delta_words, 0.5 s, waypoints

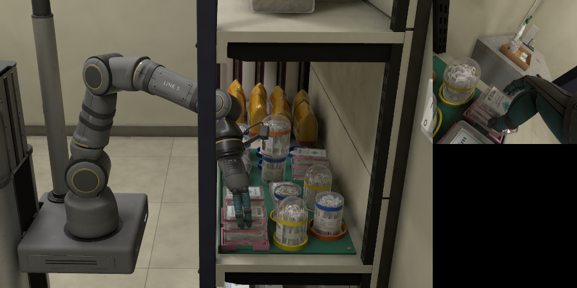R 59 568 956, 19 98 -1, -1 -1 -100, 53, tips 12 5 104, 17 70 105, 3 71 105. Base. Camera 631, 0 40 92, 100 0 0

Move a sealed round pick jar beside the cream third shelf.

R right 63 up 38 away 6 tipnear 4 ccw 6 tipright 4 open 17t500493500i500510500m500510500 B500500500
